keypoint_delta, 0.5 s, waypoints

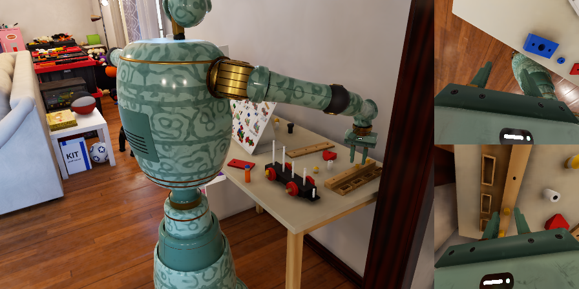R 520 648 1155, 0 100 0, -85 0 52, 32. L -196 530 1548, 0 100 0, 70 0 -72, 62. Base. Camera 711, -3 43 90, 100 6 0

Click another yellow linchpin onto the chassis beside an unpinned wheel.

R499522500501500500501500500 L500500500
